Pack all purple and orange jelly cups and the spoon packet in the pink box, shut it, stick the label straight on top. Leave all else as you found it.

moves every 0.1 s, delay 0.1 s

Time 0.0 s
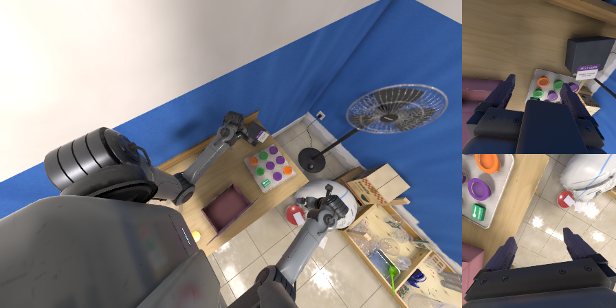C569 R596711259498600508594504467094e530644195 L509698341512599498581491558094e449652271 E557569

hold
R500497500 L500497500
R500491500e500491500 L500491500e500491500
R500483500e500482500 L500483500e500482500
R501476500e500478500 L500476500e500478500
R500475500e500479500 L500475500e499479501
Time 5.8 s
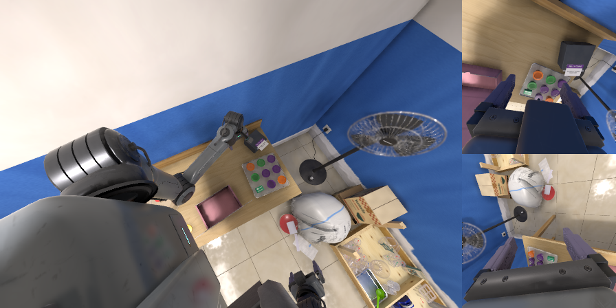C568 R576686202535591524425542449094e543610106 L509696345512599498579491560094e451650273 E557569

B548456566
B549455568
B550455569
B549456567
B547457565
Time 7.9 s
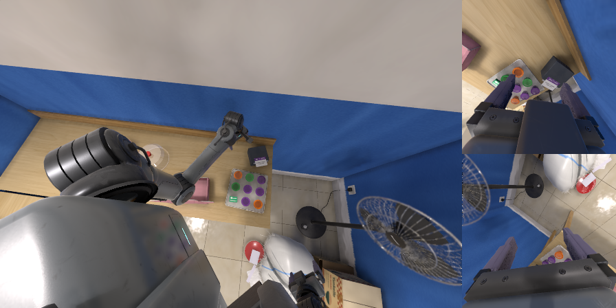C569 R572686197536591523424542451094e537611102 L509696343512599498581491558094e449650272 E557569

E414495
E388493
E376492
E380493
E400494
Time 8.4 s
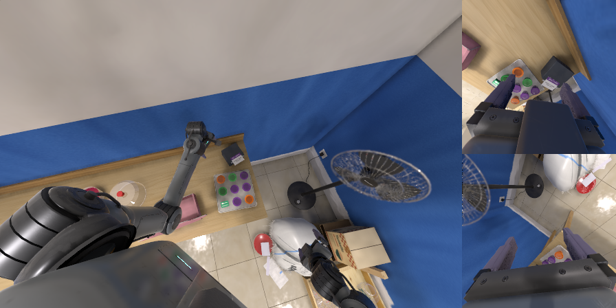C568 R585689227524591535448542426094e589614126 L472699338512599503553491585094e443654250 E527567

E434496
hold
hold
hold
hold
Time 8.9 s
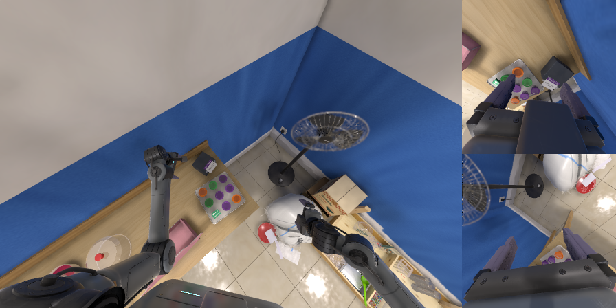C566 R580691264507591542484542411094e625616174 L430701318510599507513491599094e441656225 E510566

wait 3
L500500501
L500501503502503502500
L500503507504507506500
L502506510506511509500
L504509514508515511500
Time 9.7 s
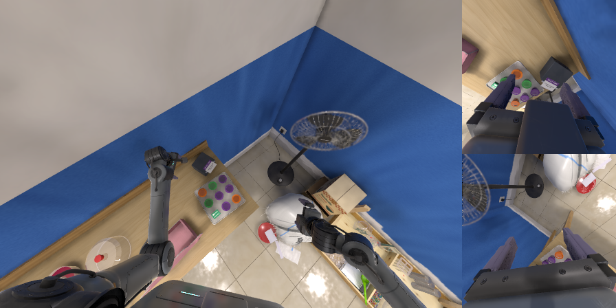C566 R579691265507591542485542411094e625616175 L430702319505599511520488597094e437656224 E510566

L507511515510519513500
L510515512510522514500e474499493
L515519508511526515500e472498492
L520523502511529515500e469497490
L523528493510531515500e467495489
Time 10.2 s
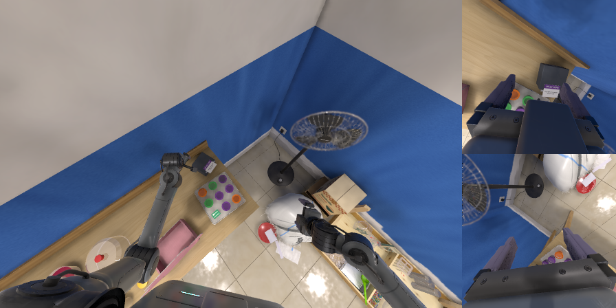C566 R579691265507591542485542411094e625616175 L434709326489595529556482581094e426655221 E510566

L526532484509532513500e466493488
L527535474508533511500e467491488
L524536464506533510500e468489488
L521536456504531508500e470489489
L517534453502528506500e472489491
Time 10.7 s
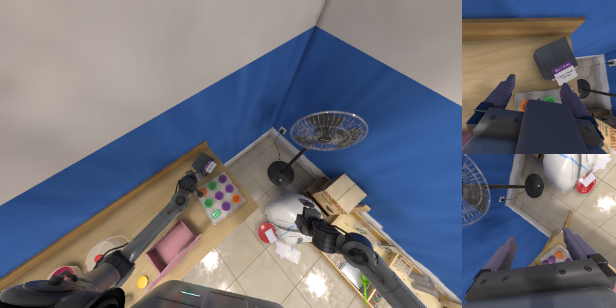C566 R579691265507591542485543411094e625616175 L448727315491586550595492531094e407651215 E510566

L512530453501524504500e476489493
L507524457500519502500e480490494
L504518464500515501500e485492495
L502511476500510501500e490494497
L501505488
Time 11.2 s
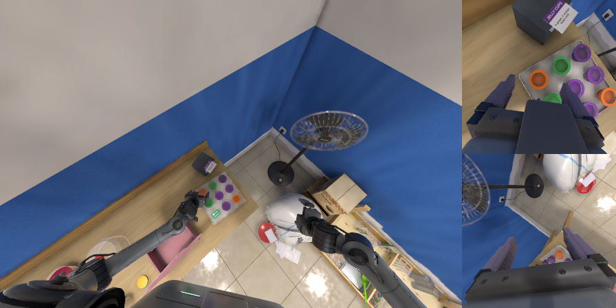C566 R579691265507591542485542411094e625616175 L454742291506585553599500489094e395646211 E510566

L501502497500501500500
hold
hold
L500499501
hold
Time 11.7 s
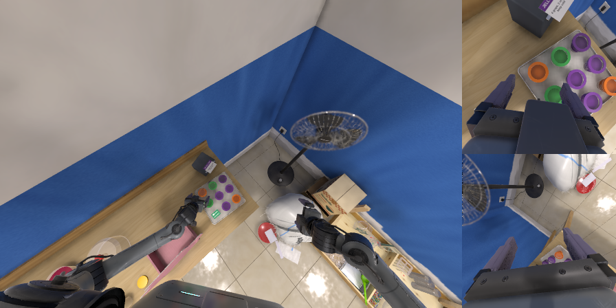C566 R579691265507591542485542411094e625616175 L454744288508585553599500485094e394645211 E510566

hold
L499500501
hold
hold
hold
L501504503499500500492
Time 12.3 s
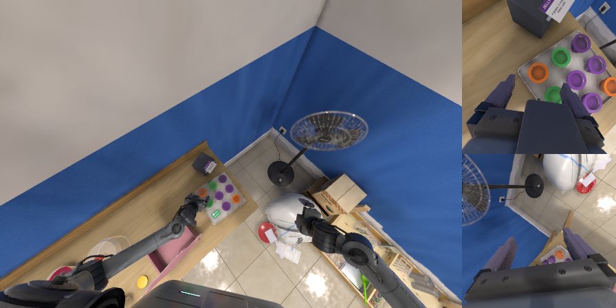C566 R579691265507591542485542411094e625616175 L454743288508585553599500485094e394645211 E510566

L501510506499500500478
L502518512
L502524514500501500476
L502524515
L502521514
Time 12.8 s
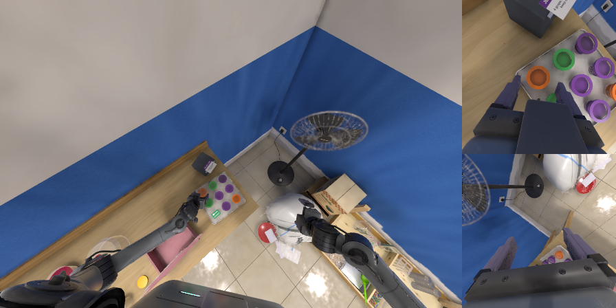C566 R579691265507591542485542411094e625616175 L455752294508585552599500484070e402649216 E510566

L502516510
L501511506
L500505503
L500501501
L500500500
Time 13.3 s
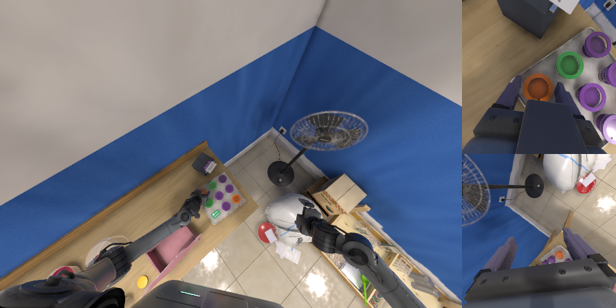C566 R579691265507591542485542411094e625616175 L455759298509585552599500484070e406651220 E510566

L500500499500500500482
hold
L500500500
hold
hold
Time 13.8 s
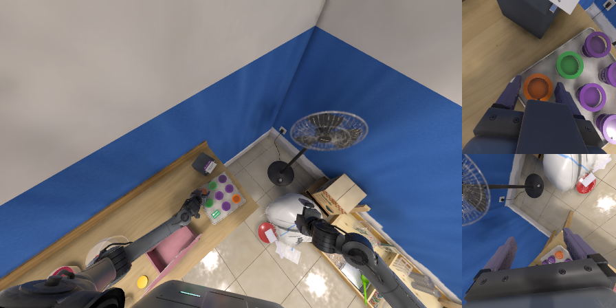C566 R579691265507591542485542411094e625616175 L455759298509585552599500484066e406651220 E510566

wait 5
L500501500
hold
hold
L500494500
L499486499
L498476496500502500500
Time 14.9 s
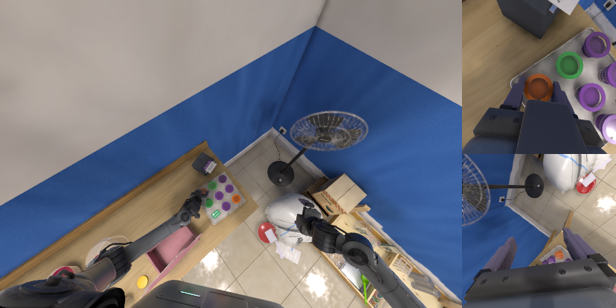C566 R580691265507591542485542411094e625616175 L455757298509585552599500484053e404650219 E510566

L496470492500506500500e470487493
L492472483501513500500e460480494
L488477473501521500500
L485482463500527500500
L483485458500530500500
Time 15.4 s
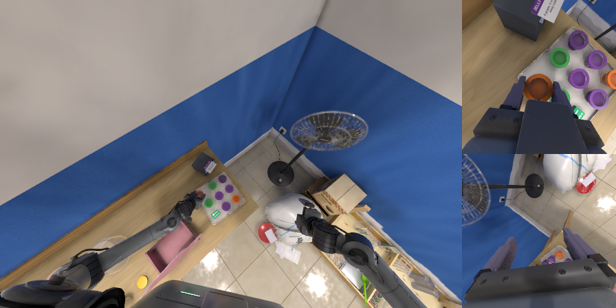C566 R579691265507591542485542411094e625616175 L452744290518585550594501465053e388642216 E510566

L482487456500532499500
L482487456499532499500
L482488456500532500500
L481489455500532500500
L480492454500532500500
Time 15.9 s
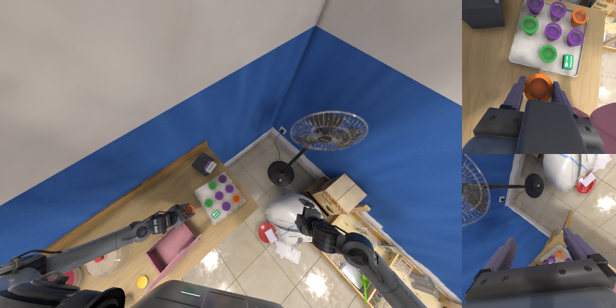C566 R579691265507591542485542411094e625616175 L441735263545585528553500415053e365618219 E510566

L479494455500532500500
L479497454500531500500
L478500454500531500500
L477502454499532500500
L476503454499532500500
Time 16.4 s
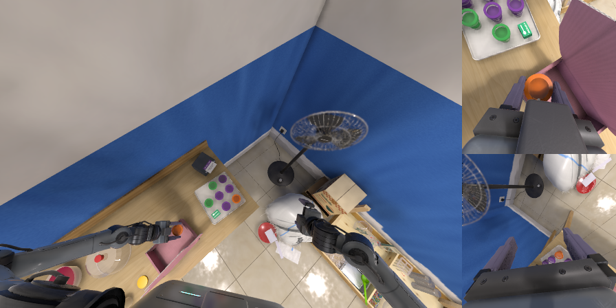C566 R579691265507591542485542411094e625616175 L430733238553585498495501400053e359608224 E510566

L476504454500532500500
L476505455500531500500
L478506460500528500500
L481506467500524500500
L486504476499517500500
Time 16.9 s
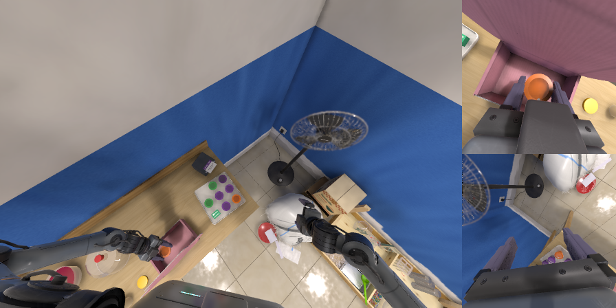C566 R579691265507591542485542411094e625616175 L417736214543585470442500419053e359607226 E510566

L491502486499510500500
L496501494500505500500
hold
hold
hold
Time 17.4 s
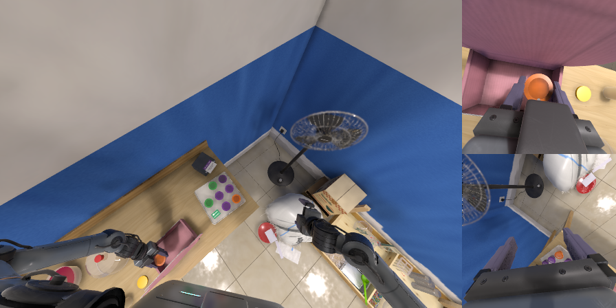C566 R579691265507591542485542411094e625616175 L414737208538585463431500428053e359608226 E510566

hold
L502507499
L504515497
L507526495500499500500
L508534494
L509534493
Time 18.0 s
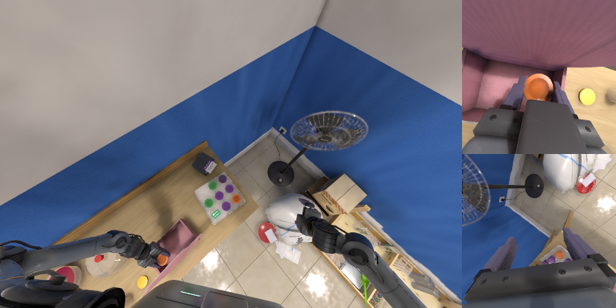C566 R579691265507591542485542411094e625616175 L415743207539585464431500427053e362614224 E510566

L507530494
L505523493
L504515492
L502508492
L501503493500500501508
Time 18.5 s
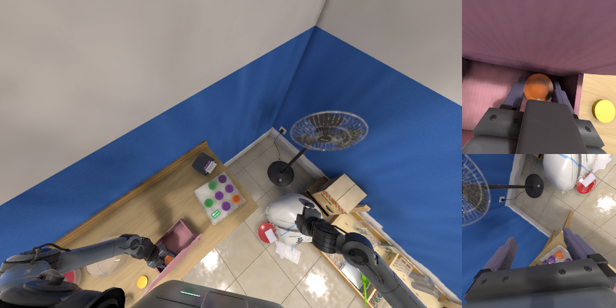C566 R579691265507591542485542411094e625616175 L419758203539585464432500427053e371627221 E510566

L500500496
hold
hold
hold
hold
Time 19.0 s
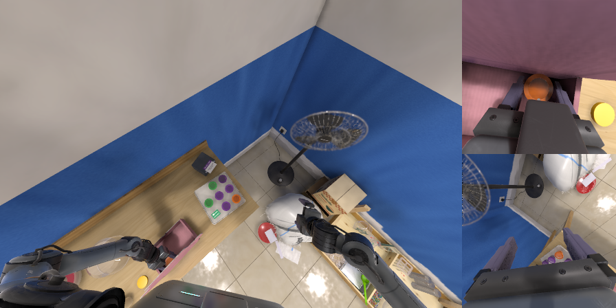C566 R579691265507591542485542411094e625616175 L420759201538585464432500427062e372627221 E510566

hold
L500500500
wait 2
L499494501
L497487503
L492476509
L491467515500500499503
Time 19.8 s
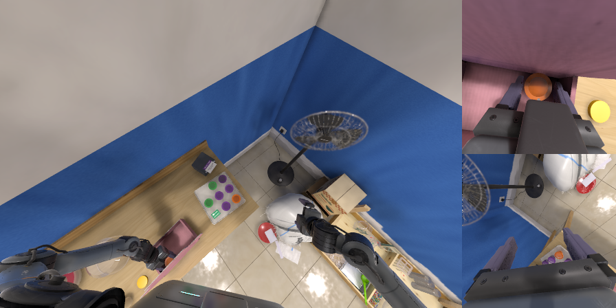C566 R579691265507591542485542411094e625616175 L419755202538585464432500427061e370625221 E510566

L495465524500499499500
L505469531500497499505
L519479540500494500500
L529489546500491500505
L536496550500490499500
